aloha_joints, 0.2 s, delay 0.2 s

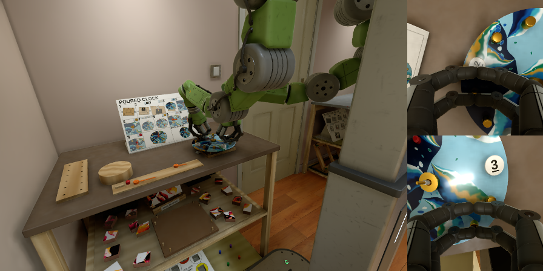R joints -40 -26 71 52 136 112 -73, 402 39 886, 16 -3 -99, -24 -97 -1, 0, tips 18 -8 130, 18 5 130, -18 6 128, -18 -6 128. L joints -4 1 38 62 53 -115 60, 545 103 883, 11 -26 -96, -96 -28 -3, 0, tips 18 8 130, 18 -5 130, -18 -7 123, -18 7 123. Torso joints 788. Base. Camera -230 537 1211, 81 -47 -34, -51 -86 -5
[-0.064, 0.018, 0.671, 1.074, 0.922, -2.009, 1.046, 0.00, 0.018, 0.008, 0.130, 0.018, -0.005, 0.130, -0.018, -0.007, 0.123, -0.018, 0.007, 0.123, -0.707, -0.459, 1.244, 0.911, 2.381, 1.954, -1.269, 0.00, 0.018, -0.008, 0.130, 0.018, 0.005, 0.130, -0.018, 0.006, 0.128, -0.018, -0.006, 0.128, 0.788, 0.000, 0.000, 0.000]

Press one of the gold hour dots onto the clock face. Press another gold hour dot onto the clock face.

[-0.046, 0.012, 0.688, 1.060, 0.968, -2.039, 1.051, 0.00, 0.018, 0.007, 0.129, 0.018, -0.003, 0.128, -0.018, -0.004, 0.129, -0.018, 0.004, 0.129, -0.704, -0.435, 1.178, 0.901, 2.412, 1.886, -1.229, 0.00, 0.018, -0.007, 0.130, 0.018, 0.003, 0.128, -0.018, 0.005, 0.129, -0.018, -0.005, 0.129, 0.786, 0.000, 0.000, 0.000]
